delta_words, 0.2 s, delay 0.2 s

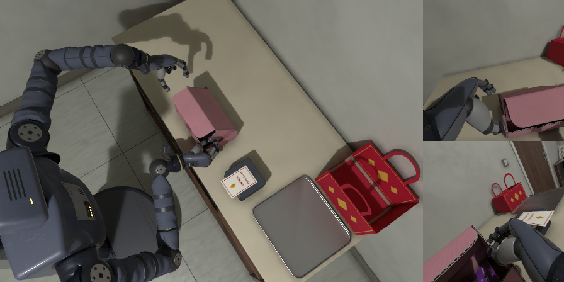R 7 1151 390, 49 30 82, 87 -14 -47, 2, tips 15 37 124, 24 55 126, 5 52 126, -10 43 56, -22 42 51. L -125 1058 587, 35 88 -32, -75 7 -66, 70, tips 15 -4 125, 24 -89 126, 7 -89 125, -10 -40 66, -21 -39 59. Base. Camera 2054, 0 95 32, 100 0 0

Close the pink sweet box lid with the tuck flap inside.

R left 1 down 4 away 2 tipnear 1 ccw 1 tipleft 1 close 1t500515495i498489496m500489494r500500500l500500500 L right 63 near 75 tipaway 3 cw 9 tipleft 9t500500500i500499500m500500500r500500500l500500500 B500500500
